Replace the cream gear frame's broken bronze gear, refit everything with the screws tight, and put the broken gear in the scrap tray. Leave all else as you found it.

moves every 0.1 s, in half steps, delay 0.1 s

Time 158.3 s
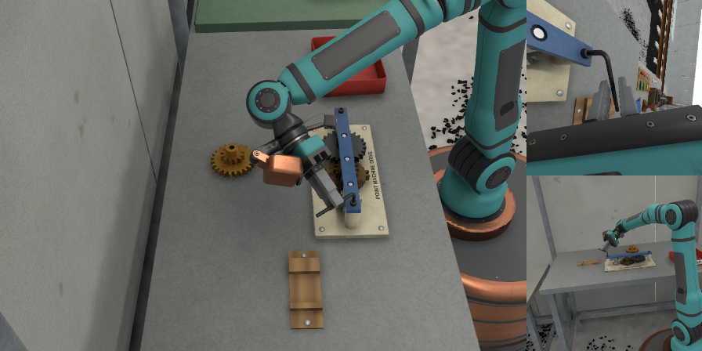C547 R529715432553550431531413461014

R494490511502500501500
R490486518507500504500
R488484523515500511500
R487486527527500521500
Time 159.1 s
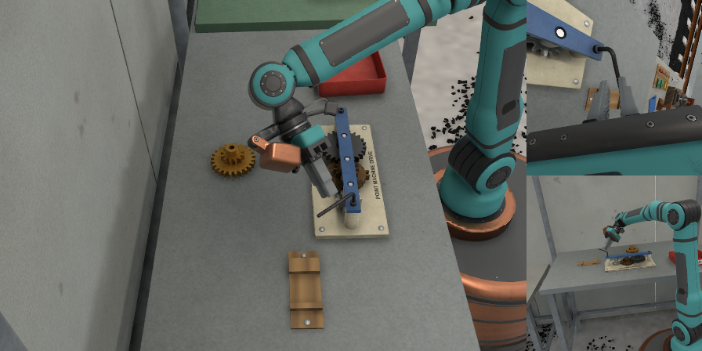C547 R526713437544569443542428444014

R494510517557502544500
R497516510559502545500
R499520504555502543500
R501520503553502543500
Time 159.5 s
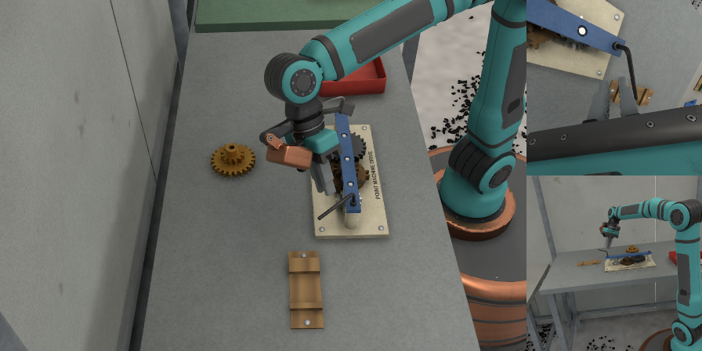C547 R525714440524592469554461426014

R501518503545502536500
R501514503533502528500
R501508503522502518500
hold
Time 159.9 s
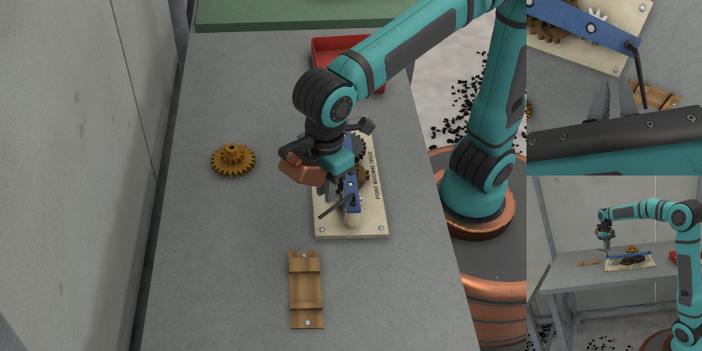C547 R524718440503600495558494419014

hold
R502498501
hold
hold
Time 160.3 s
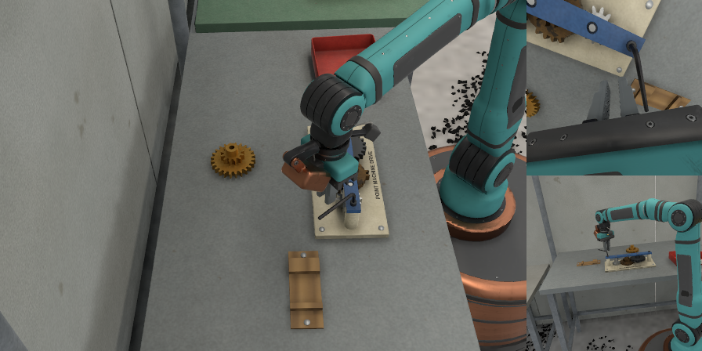C547 R524719440499600500558500418014

hold
hold
hold
hold
